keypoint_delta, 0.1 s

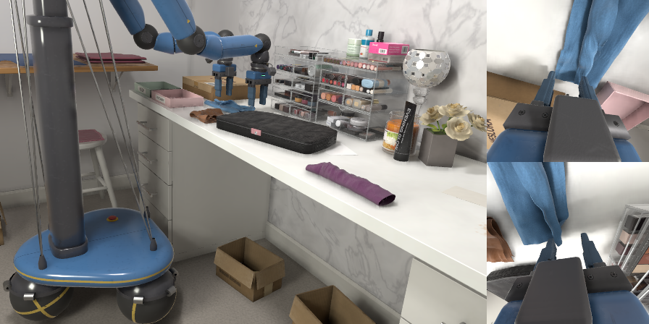R 73 328 1695, 0 100 0, 75 0 66, 50. L -66 328 1852, 1 100 0, -75 1 -67, 48. Base. Camera 1126, 2 32 95, 100 -6 0

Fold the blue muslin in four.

R501488501501501499501501499 L501489501499501501499501501 B500500500
